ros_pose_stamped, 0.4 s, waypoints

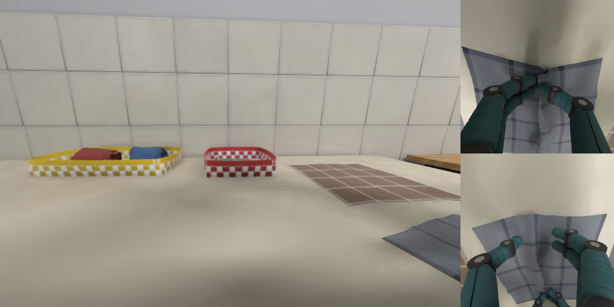R 283 -450 820, -2 -2 -100, -100 -2 2, 46, tips 0 -32 146, 12 31 147, -12 31 146. L 261 -269 795, 1 0 -100, 100 7 1, 4, tips 0 11 143, 12 -10 145, -12 -11 145. Base. Head -3 12. Camera 185 -4 934, 98 -5 -21, -5 -100 0
right_pose: {position: {x: 0.2825, y: -0.4499, z: 0.8201}, orientation: {x: 0.715, y: -0.699, z: -0.001, w: 0.012}}
right_gripper: {position: 0.0459}
right_thumb: {thumb_x: 0.0000, thumb_y: -0.0322, thumb_z: 0.1457}
right_index: {index_x: 0.0115, index_y: 0.0309, index_z: 0.1466}
right_middle: {middle_x: -0.0115, middle_y: 0.0307, middle_z: 0.1464}
left_pose: {position: {x: 0.2614, y: -0.2689, z: 0.7950}, orientation: {x: 0.683, y: 0.730, z: 0.003, w: 0.001}}
left_gripper: {position: 0.0043}
left_thumb: {thumb_x: 0.0000, thumb_y: 0.0109, thumb_z: 0.1429}
left_index: {index_x: 0.0115, index_y: -0.0102, index_z: 0.1446}
left_middle: {middle_x: -0.0115, middle_y: -0.0108, middle_z: 0.1446}
base: {forward: 0.0000, left: 0.0000, turn_left: 0.000}
head: {pan: -0.051, tilt: 0.210}

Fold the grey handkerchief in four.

right_pose: {position: {x: 0.2827, y: -0.4501, z: 0.8199}, orientation: {x: 0.715, y: -0.699, z: -0.002, w: 0.012}}
right_gripper: {position: 0.0460}
right_thumb: {thumb_x: 0.0000, thumb_y: -0.0321, thumb_z: 0.1455}
right_index: {index_x: 0.0115, index_y: 0.0308, index_z: 0.1467}
right_middle: {middle_x: -0.0115, middle_y: 0.0306, middle_z: 0.1466}
left_pose: {position: {x: 0.2604, y: -0.2677, z: 0.7915}, orientation: {x: 0.683, y: 0.730, z: 0.003, w: 0.000}}
left_gripper: {position: 0.0377}
left_thumb: {thumb_x: 0.0000, thumb_y: 0.0295, thumb_z: 0.1464}
left_index: {index_x: 0.0115, index_y: -0.0296, index_z: 0.1473}
left_middle: {middle_x: -0.0115, middle_y: -0.0289, middle_z: 0.1472}
base: {forward: 0.0001, left: 0.0001, turn_left: 0.000}
